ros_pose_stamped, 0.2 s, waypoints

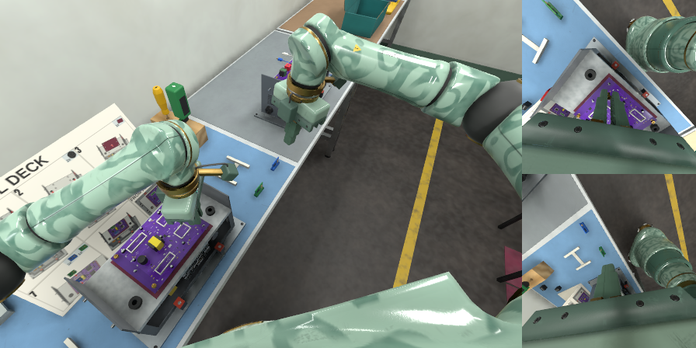R 484 -179 245, 2 10 -99, -89 -45 -6, 0. L 372 60 180, -1 1 -100, -96 26 1, 8. Base. Camera 113 -18 645, 58 -14 -80, -24 -97 0
right_pose: {position: {x: 0.4837, y: -0.1793, z: 0.2449}, orientation: {x: -0.853, y: 0.520, z: 0.019, w: 0.049}}
right_gripper: {position: 0.0000}
left_pose: {position: {x: 0.3716, y: 0.0599, z: 0.1799}, orientation: {x: 0.607, y: -0.795, z: -0.006, w: 0.001}}
left_gripper: {position: 0.0077}
base: {forward: 0.0000, left: 0.0000, turn_left: 0.000}

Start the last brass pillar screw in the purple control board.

right_pose: {position: {x: 0.4835, y: -0.1789, z: 0.2448}, orientation: {x: -0.853, y: 0.520, z: 0.019, w: 0.049}}
right_gripper: {position: 0.0001}
left_pose: {position: {x: 0.3720, y: 0.0517, z: 0.1645}, orientation: {x: 0.610, y: -0.793, z: -0.003, w: 0.003}}
left_gripper: {position: 0.0000}
base: {forward: -0.0001, left: 0.0000, turn_left: 0.000}
